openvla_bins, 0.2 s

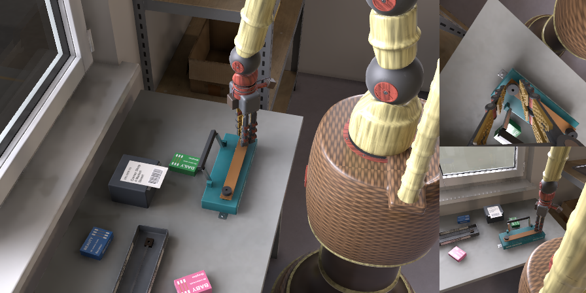R 71 -36 1793, 2 69 72, 46 64 -62, 34. Camera 2098, -1 -69 -72

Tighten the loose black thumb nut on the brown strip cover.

128 128 128 127 65 61 65
